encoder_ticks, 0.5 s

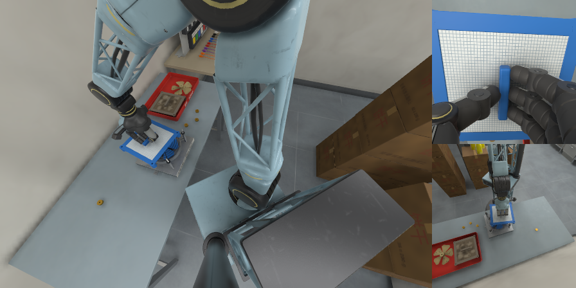R joints -29 9 9 124 -2 45 3, 455 305 238, 2 2 -100, 81 59 3, 8, tips 0 -16 174, 30 15 177, 0 15 178, -30 15 178. Torso joints 490. Camera -1 174 804, 44 -21 -87, -43 -90 0
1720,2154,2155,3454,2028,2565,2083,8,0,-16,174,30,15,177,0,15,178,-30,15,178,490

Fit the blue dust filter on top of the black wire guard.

1774,2174,2150,3457,2030,2539,1902,0,0,2,166,30,6,174,0,5,174,-30,5,174,490
